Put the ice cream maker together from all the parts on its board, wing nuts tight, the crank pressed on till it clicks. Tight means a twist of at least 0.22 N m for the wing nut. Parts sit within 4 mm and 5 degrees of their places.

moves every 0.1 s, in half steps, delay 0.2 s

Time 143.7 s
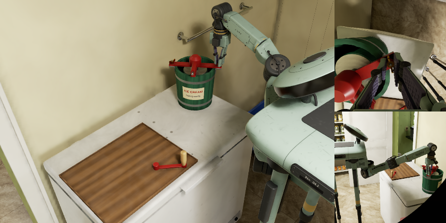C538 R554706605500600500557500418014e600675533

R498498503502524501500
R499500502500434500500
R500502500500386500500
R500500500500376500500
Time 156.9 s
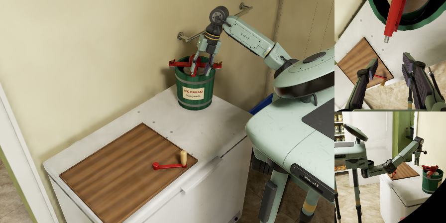C538 R526694566467594491589534530052e614683533

R473504459519436512500e490540520
R473504459519436512500
R473504459518438509500
R472506458521438506500e484504508
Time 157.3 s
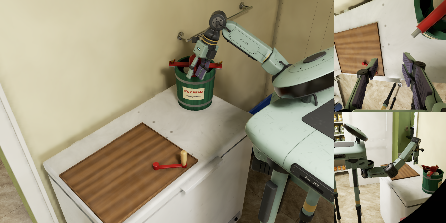C538 R521695557462592488562534570052e612690537

R473508459520438503500e487490500
R474506458520438503500
R473508457519436502500
R473508459517436498500e470484502
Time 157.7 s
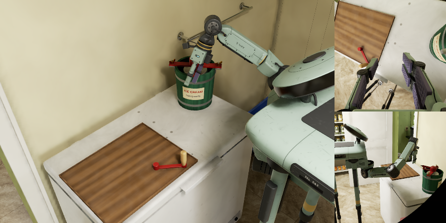C538 R516696549465593486528525593052e608691538

R474512458515436497500e467476500
R477512455514434495500e457492507
R477518455512434494500e450504512
R479524459511434496500e462490504
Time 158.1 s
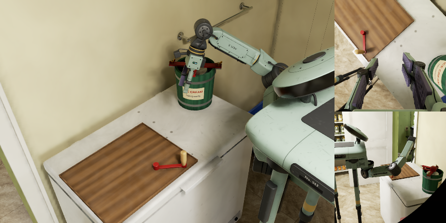C538 R510698540473595483482513598052e600689540

R483532459508434496500e469496504
R489538461505434496500e474502505
R490546467504436498500e476504505
R489552469504434498500e478502503
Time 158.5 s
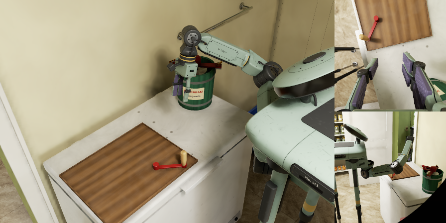C538 R506704531486597480439508579052e593688541

R483552467502432501500e474506505
R476550462499434504500e464520510
R468550456498434506500e460520510
R462550448497436508500e455514506
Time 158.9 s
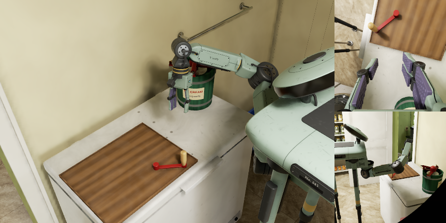C538 R503714524497597478409506541052e588690542

R453552439496446509500e450520507
R445558430496460509500
R437566424498478506500
R435566420500492503500
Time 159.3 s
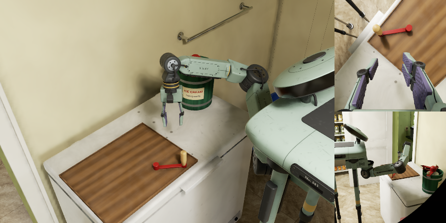C538 R493727511502597475400501497052e576695544

R440562427
R449556438
R464544458
R479532474
